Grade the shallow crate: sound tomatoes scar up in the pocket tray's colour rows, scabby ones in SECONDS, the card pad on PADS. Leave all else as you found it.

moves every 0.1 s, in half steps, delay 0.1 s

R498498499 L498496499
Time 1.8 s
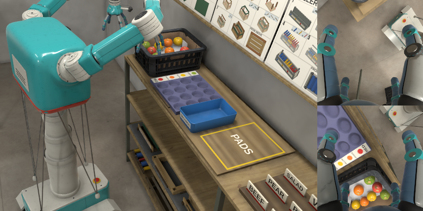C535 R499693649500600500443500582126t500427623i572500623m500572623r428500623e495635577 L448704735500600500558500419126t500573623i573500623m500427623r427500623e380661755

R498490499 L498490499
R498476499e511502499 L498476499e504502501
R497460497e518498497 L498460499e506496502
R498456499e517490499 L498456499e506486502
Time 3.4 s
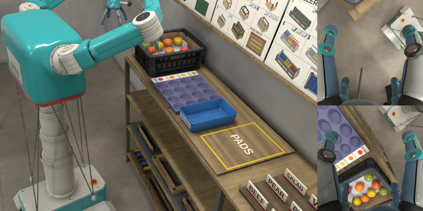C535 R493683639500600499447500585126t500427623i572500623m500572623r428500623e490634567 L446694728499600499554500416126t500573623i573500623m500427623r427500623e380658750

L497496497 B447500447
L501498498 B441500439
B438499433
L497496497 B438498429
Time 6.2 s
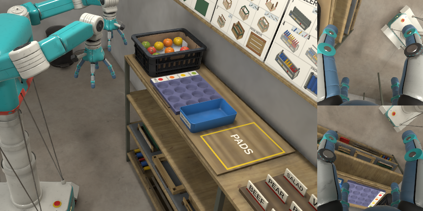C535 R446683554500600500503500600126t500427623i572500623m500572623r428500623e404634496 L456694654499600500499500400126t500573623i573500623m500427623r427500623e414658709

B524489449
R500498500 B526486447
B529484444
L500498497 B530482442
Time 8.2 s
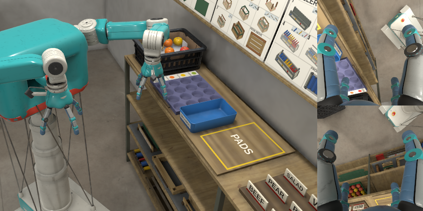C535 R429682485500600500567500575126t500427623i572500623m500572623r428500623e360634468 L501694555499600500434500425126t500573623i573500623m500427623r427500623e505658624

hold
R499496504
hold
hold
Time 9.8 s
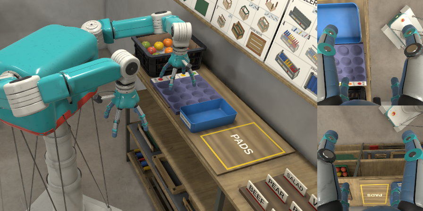C535 R490683490499600500536500593126t500427623i572500623m500572623r428500623e431634449 L533694581499600500465500406126t500573623i573500623m500427623r427500623e512658647

B541516533
B534518522
L497496500 B524519509
B514521494
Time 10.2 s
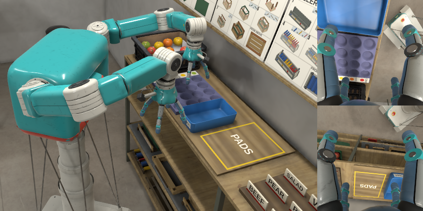C535 R516683497499600500522500598126t500427623i572500623m500572623r428500623e462634448 L546694593499600500479500402126t500573623i573500623m500427623r427500623e514658656

R490494499 L493494499
hold
hold
hold
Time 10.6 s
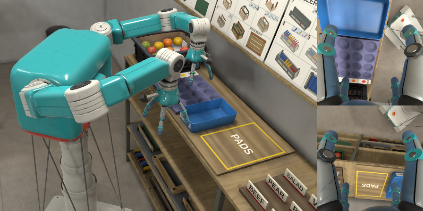C535 R513682493500600500526500597126t500427623i572500623m500572623r428500623e459634447 L546693588499600500475500403126t500573623i573500623m500427623r427500623e518658652

hold
hold
hold
hold
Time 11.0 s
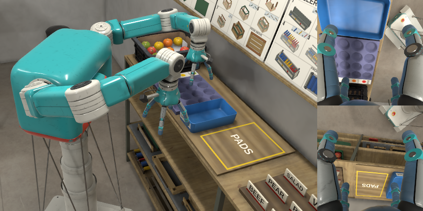C535 R513682493500600500526500597126t500427623i572500623m500572623r428500623e459634447 L547694589499600500475500403126t500573623i573500623m500427623r427500623e519658652

L499498502
hold
L495496515t500495500i495500500m500505500r505500500e493494518 B500500500
L495492543e483478538
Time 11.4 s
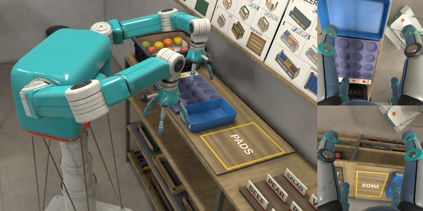C535 R514683493499600500526500597126t500427623i572500623m500572623r428500623e459634447 L547694590499600500475500403126t500571623i571500623m500429623r429500623e518658653

L493490573t500495500i495500500m500505500r505500500e471480565
L486488590t500496500i496500500m500504500r504500500
L484490602500502500500
L485490606500504500500t500493502i488500503m500512503r512500503
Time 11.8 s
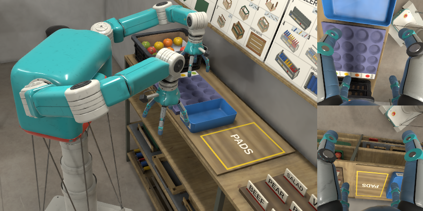C535 R513682493499600500526500597126t500427623i572500623m500572623r428500623e459634447 L544692611500600500474500403115t500565623i565500624m500436624r435500624e511655669

L485488606500506500500t500499500i499500500m500501500r501500500
R499496502 L484488608502506501500t500493501i487500501m500513501r513500501
L482488606502506501500t500482501i472500499m500528499r528500499
L484490605500506500500t500503499i505500498m500495498r495500498
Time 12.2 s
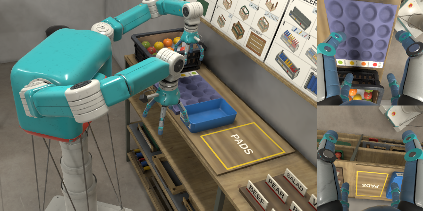C535 R513682493499600500526500597126t500427623i572500623m500572623r428500623e459634447 L541690631499600500470500404092t500555625i550500625m500450625r450500625e497654685

L484490605500506500500i514500498m500486498r486500498
L484490605500504500500
L485488606501504498500
L485488606500506500500
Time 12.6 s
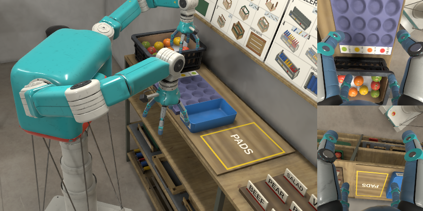C535 R513682494499600500526500597126t500427623i572500623m500572623r428500623e459634447 L538688655500600500467500406113t500564623i563500624m500437624r437500623e481650696

L484490605500506500500
L485490603502504501500
R497498500 L487490605502504501500
L487490605500504500500
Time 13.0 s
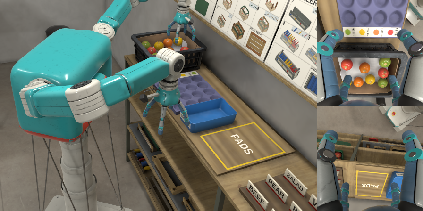C535 R513682494499600500526500597126t500427623i572500623m500572623r428500623e459634447 L535686678500600500463500407114t500564623i564500623m500436623r436500623e468647700

L489490596
L492492577
L494496553
R498498499
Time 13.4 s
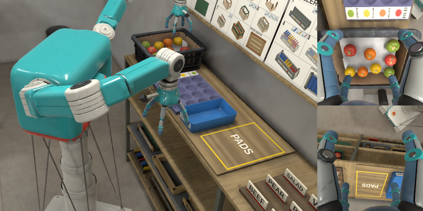C535 R513682494499600500526500597126t500427623i572500623m500572623r428500623e459634447 L534685695500600499462499407114t500564623i564500623m500436623r436500623e463645701

L499498504
hold
hold
hold
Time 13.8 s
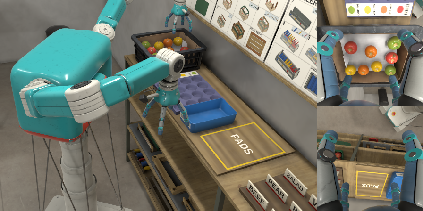C535 R513683493499600500526500597126t500427623i572500623m500572623r428500623e459634447 L534685695500600500462500407114t500564623i564500623m500436623r436500623e463645701

L497496500
hold
L497494500
L498496499
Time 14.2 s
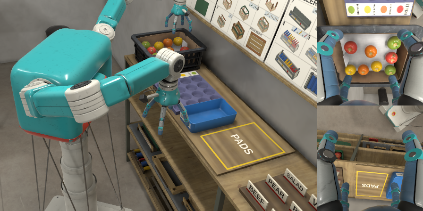C535 R513683493499600500526500597126t500427623i572500623m500572623r428500623e459634447 L533685695500600500462500407114t500564623i564500623m500436623r436500623e463645701

hold
hold
L495510509t500495500i496500500m500504500r504500500
L490522518t500487500i488500500m500512500r512500500
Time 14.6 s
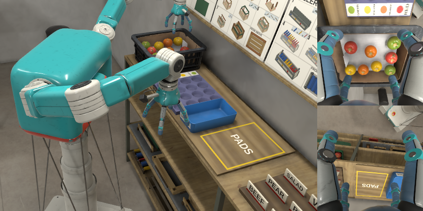C535 R513683493499600500526500597126t500427623i572500623m500572623r428500623e459634447 L533686696500600500463500407112t500563623i563500623m500437623r437500623e462645702

L488530524
L488534526t500492500i489500500m500511500r511500500
L486538528t500496500i495500500m500505500r505500500
L485540529t500497500i495500500m500505500r505500500
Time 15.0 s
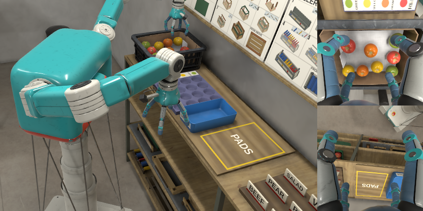C535 R513683493499600500526500597126t500427623i572500623m500572623r428500623e459634447 L530695702500600500463500407087t500551623i550500623m500450623r450500623e458644702

L484544531t500499500i499500500m500501500r501500500
L484544531t500496500i485500499m500515499r515500499
L485542529t500500499i498500500m500502500r502500500
L486540525t500496500i493500500m500507500r507500500
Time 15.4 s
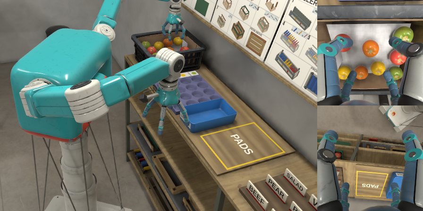C535 R513682494499600500526500597126t500427623i572500623m500572623r428500623e459634447 L527705709500600500462500407077t500548623i543500623m500457623r457500623e456643702

L488536524t500499500i505500500m500495500r495500500
L489534522
L490532521
L493526515
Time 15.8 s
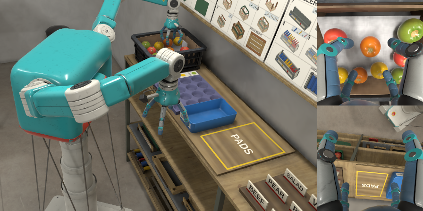C535 R513682494499600500526500597126t500427623i572500623m500572623r428500623e459634447 L525713713500600500462500407079t500547623i546500623m500454623r454500623e456643702

L495514509
hold
hold
L498498499
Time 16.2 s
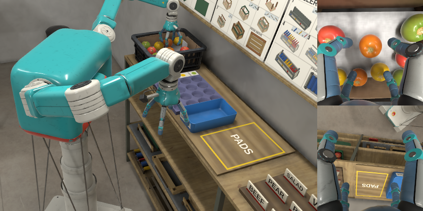C535 R513682493499600500526500597126t500427623i572500623m500572623r428500623e459634447 L525714714500600500463500407080t500547623i547500623m500453623r453500623e456643702

L498500499t500496500i496500500m500504500r504500500
L497516500t500495500i495500500m500505500r505500500
L499534502t500495500i495500500m500505500r505500500
L499542502t500495500i495500500m500505500r505500500
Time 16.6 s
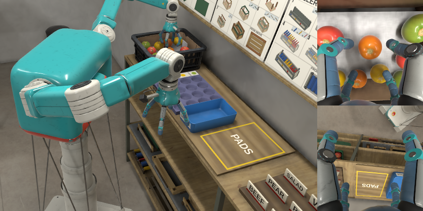C535 R513682493500600500526500597126t500427623i572500623m500572623r428500623e459634447 L525718714500600500463500407071t500543623i543500623m500457623r457500623e457644702

L499542502t500495500i495500500m500505500r505500500
L499534502t500495500i495500500m500505500r505500500
L499524502t500495500i495500500m500505500r505500500
L497512500t500495500i495500500m500505500r505500500
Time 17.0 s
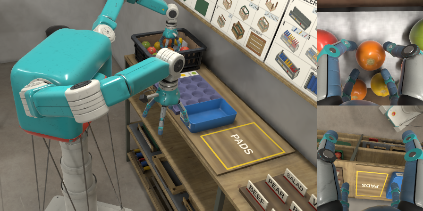C535 R513682494499600500526500597126t500427623i572500623m500572623r428500623e459634447 L525726714500600500463500407060t500537623i537500623m500463623r463500623e459645702

Lt500495500i495500500m500505500r505500500
Lt500495500i495500500m500505500r505500500
Lt500500499i501500500m500505500r505500500
Lt500501500i501500500m500505500r505500500
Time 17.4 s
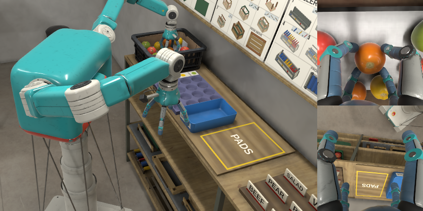C535 R513682494499600500526500597126t500427623i572500623m500572623r428500623e459634447 L525726714500600500463500407051t500533623i535500623m500469623r468500623e459645702

Lm500505500r505500500
L500498500t500497500i495500499m500503499r503500499
Lt500493498i489500497m500508497r508500497
Lt500490497i485500496m500513495r513500495
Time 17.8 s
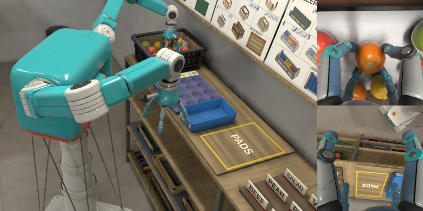C535 R513682494499600500526500597126t500427623i572500623m500572623r428500623e459634447 L525727714500600500463500407048t500532623i534500623m500470623r470500623e459645703

Lt500490497r514500495
L498486499m500513496r513500496
L498466499
L499442492t500492498
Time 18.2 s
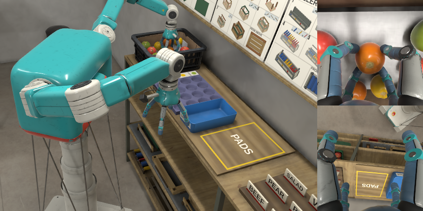C535 R513683494499600500526500597126t500427623i572500623m500572623r428500623e459634447 L525724714500600500462500407046t500531623i533500623m500471622r471500622e458645702

L499424480e479490500
L500420460
L504426437
L504442419
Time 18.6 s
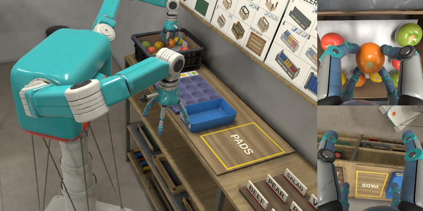C535 R513682494500600500526500597126t500427623i572500623m500572623r428500623e459634447 L525708705500600500463500407046t500531623i533500623m500471622r471500622e454642702

L507458406
L507474400
L508486399
L508500399
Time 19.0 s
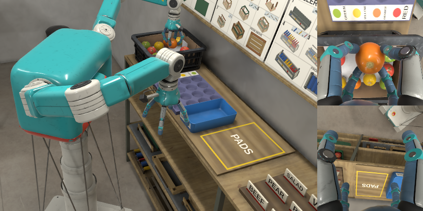C535 R513683494499600500526500597126t500427623i572500623m500572623r428500623e459634447 L527702684500600500463500407046t500531623i533500623m500471622r471500622e457643702

L508518399
L507538409
L507560424
L507576440
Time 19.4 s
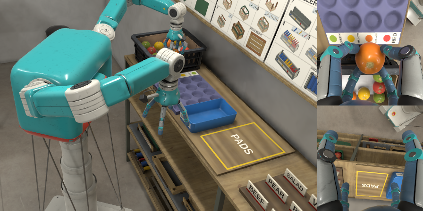C535 R513683493499600500526500597126t500427623i572500623m500572623r428500623e459634447 L529711664500600500463500407046t500531623i533500623m500471622r471500622e468648701

L505584457i487499496m499512496r512499496
L504584474i487499496m499512496r512499496
L502578486i487499496m499512496r512499496
L501568493i487499496m499512496r512499496
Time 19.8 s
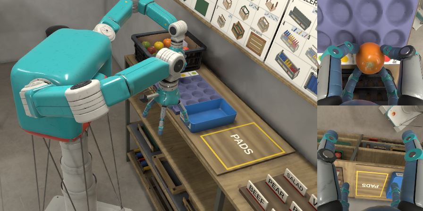C535 R513683494499600500526500597126t500427623i572500623m500572623r428500623e459634447 L530731657499600500463500407046t500531623i532500623m500471622r471500622e476656700

L500556497i488499496m499512496r512499496
L500542497i488499496m498512496r512499496
L500530497i488499497m498512497r512499497
L498518499i488499497m498512497r512499497e508502497
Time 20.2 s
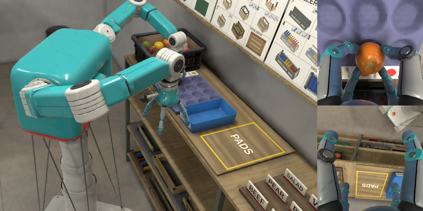C535 R513682494499600500526500597126t500427623i572500623m500572623r428500623e459634447 L530740656499600500462500407046t500531623i532500623m500471623r471500623e479660700

Li488499496m498512496r512499496
Li487499497m498512496r512499496
Li487498497m498512496r512498496
Li488498497m498512496r512498496
Lt500496499i494499498m499506498r506499498
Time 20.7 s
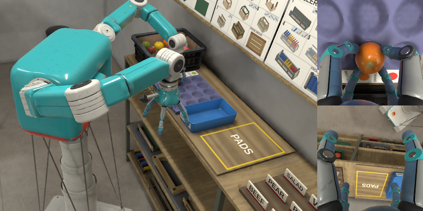C535 R513683494499600500526500597126t500427623i572500623m500572623r428500623e459634447 L530741657500600500462500407046t500531623i533500623m500471623r471500623e479660699

Lt500499500i500500499m500501500r501500500
L500494500t500501500i501500500m500499500r499500500
L500492500t500503500i502500500m500497500r497500500
L497482500t500504500i503500500m500496500r496500500
L496466502t500508500i508500500m500490500r490500500
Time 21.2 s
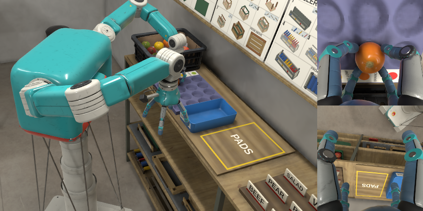C535 R513683494499600500526500597126t500427623i572500623m500572623r428500623e459634447 L531740657500600500463500407051t500534623i535500623m500469623r469500623e479659700

L496444505t500512500i512500500m500485500r486500500
L495426506i509500500r488500500
L490414515497500500500i506500500r492500500
L483408525493500502500
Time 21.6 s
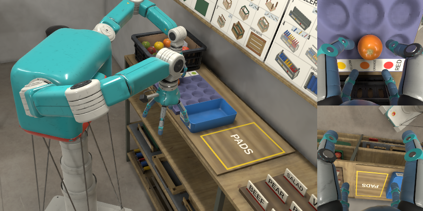C535 R513683494499600500526500597126t500427623i572500623m500572623r428500623e459634447 L530727658500600500463500407076t500545623i545500623m500456623r456500623e473653701

L476412540492500503500
L469424555492500503500
L461444570490500505500
L454468581490500505500e425468501
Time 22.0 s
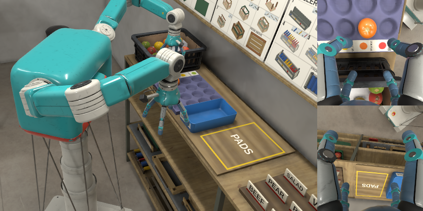C535 R513683494499600500526500597126t500427623i572500623m500572623r428500623e459634447 L524710667498600493463493408079t500546623i546500623m500454623r454500623e459643702

L450490586490500505500
L451502587492500503500
L454512584495500503500
L459516575
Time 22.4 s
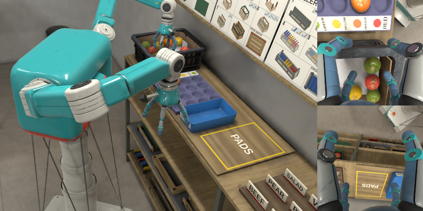C535 R513682494499600500526500597126t500427623i572500623m500572623r428500623e459634447 L513709688495599486463485408079t500546623i547500623m500454623r454500623e445638701

L466522558
L480526536
L490520518
L496510507
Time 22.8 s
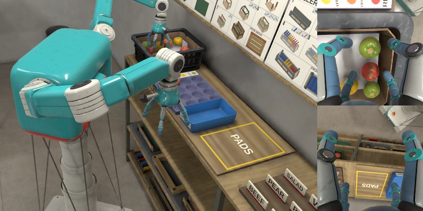C535 R513682494500600500526500597126t500427623i572500623m500572623r428500623e459634447 L508713697495599486463485408079t500546623i547500623m500454623r454500623e442637700

hold
hold
hold
L498516496t500495500i495500500m500505500r505500500
